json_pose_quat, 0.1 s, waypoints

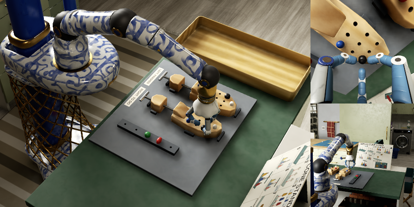R 667 1 63, 2 2 -100, 98 18 2, 28, tips 0 -22 133, 19 11 133, -19 11 133. Base. Camera 1097 -1032 1357, -36 58 -73, 84 54 1
{"arm": {"position": [0.667, 0.001, 0.063], "rotation": [0.001, 0.642, 0.767, 0.015], "gripper": 0.028, "thumb": [0.000, -0.022, 0.133], "index": [0.019, 0.011, 0.133], "middle": [-0.019, 0.011, 0.133]}, "base": [0.000, 0.000, 0.000]}

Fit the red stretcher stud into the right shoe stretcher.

{"arm": {"position": [0.644, -0.022, 0.083], "rotation": [0.077, 0.613, 0.783, 0.071], "thumb": [0.000, -0.021, 0.133], "index": [0.020, 0.011, 0.132], "middle": [-0.020, 0.010, 0.133]}}
